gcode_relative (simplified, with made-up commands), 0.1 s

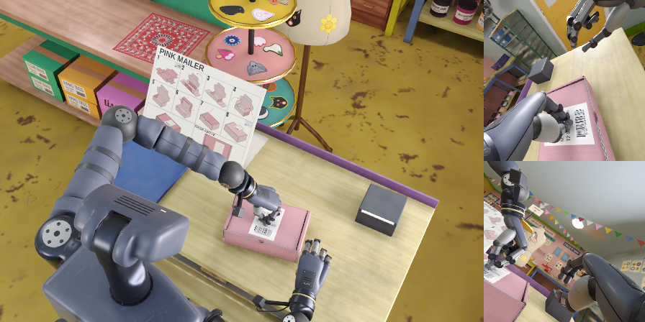R 484 -182 1002, 84 21 -50, 48 14 86, 18, tips 15 30 124, 24 63 125, 6 63 125, -10 40 66, -21 39 59. L 529 -10 942, -1 2 -100, -58 82 2, 0, tips 14 -45 123, 23 -48 124, 5 -49 124, -10 -44 55, -22 -42 51. Base. Camera -199 -405 2190, 54 35 -76, 56 -83 1

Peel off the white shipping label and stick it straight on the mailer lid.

T2 G91 G1 X-2.0 Y-0.6 Z6.3
